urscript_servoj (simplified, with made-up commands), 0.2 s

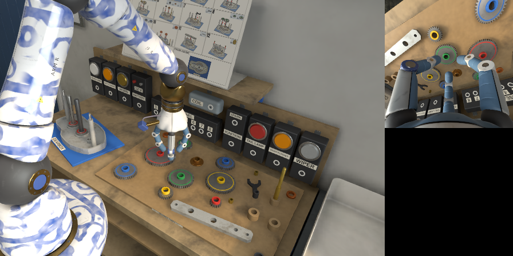R joints -10 23 -22 116 13 43 -55, 459 -55 135, 0 0 -100, 81 58 1, 37, tips 0 -27 146, 23 13 146, -23 13 147. Torso joints 580. Base. Camera -122 -467 685, 72 43 -55, 54 -84 7
servoj([-0.1802, 0.3986, -0.3777, 2.0260, 0.2182, 0.7522, -0.9525])
rq_move(188)
set_thumb([0.000, -0.027, 0.146])
set_index([0.023, 0.013, 0.146])
set_middle([-0.023, 0.013, 0.147])
set_torso([0.580])
set_base([0.000, 0.000, 0.0000])

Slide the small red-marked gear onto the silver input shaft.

servoj([-0.0532, 0.4543, -0.3791, 1.9897, 0.2379, 0.7414, -1.1768])
rq_move(187)
set_index([0.023, 0.014, 0.146])
set_middle([-0.024, 0.014, 0.147])
set_base([0.000, 0.000, -0.0001])
